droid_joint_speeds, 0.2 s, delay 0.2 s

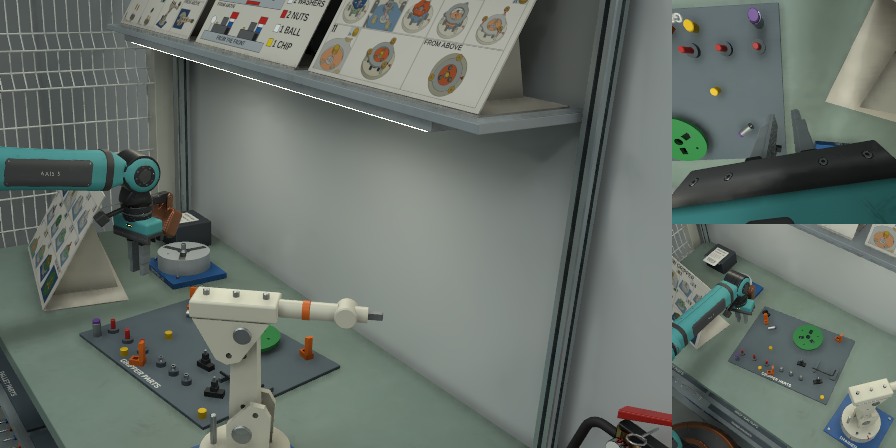R joints 15 -4 102 0 81 -15, 601 -142 121, 0 0 -100, -1 100 0, 21. Base. Camera -455 -1405 797, 78 54 -33, 58 -81 4

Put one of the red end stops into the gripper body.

[0.14, -0.16, 0.36, 0.00, -0.20, -0.14, 0.81, 0.000, 0.000, 0.00]
